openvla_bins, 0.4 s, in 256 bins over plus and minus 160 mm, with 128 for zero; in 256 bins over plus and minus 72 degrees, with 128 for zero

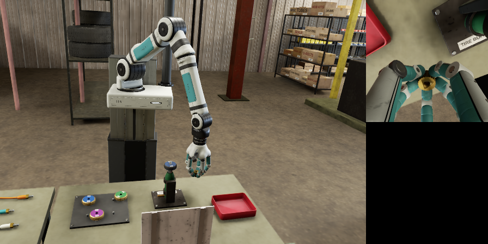R 61 228 1320, -7 93 36, -37 -36 86, 21, tips 0 -19 146, 17 -6 146, 11 15 147, -11 15 146, -18 -6 146. Base. Camera 786, 6 -93 -35

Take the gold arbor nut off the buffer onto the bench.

124 175 146 127 128 129 11 128 128 128 128 128 128 128 128 128 128 128 128 128 128 128 128 128 128
